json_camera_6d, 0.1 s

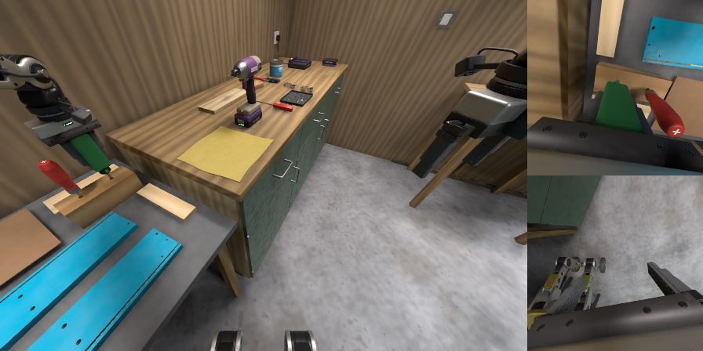R 330 -21 312, 0 72 70, 97 -18 19, 110. L -479 -54 493, -3 71 71, -50 60 -62, 42. Base. Head 0 44. Camera 463, 0 -72 -70
{"right": {"position": [0.330, -0.021, 0.312], "rotation": [-0.262, -0.673, 0.692, 0.965, -0.182, 0.188], "gripper": 0.110}, "left": {"position": [-0.479, -0.054, 0.493], "rotation": [0.864, 0.372, -0.339, -0.503, 0.602, -0.620], "gripper": 0.042}, "base": [0.000, 0.000, 0.000], "head": [0.000, 0.770]}

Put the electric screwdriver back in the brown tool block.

{"right": {"position": [0.330, -0.021, 0.312], "rotation": [-0.262, -0.672, 0.693, 0.965, -0.183, 0.187], "gripper": 0.110}, "left": {"position": [-0.479, -0.055, 0.493], "rotation": [0.864, 0.377, -0.334, -0.503, 0.602, -0.621], "gripper": 0.067}, "base": [0.000, 0.000, 0.000], "head": [0.000, 0.769]}
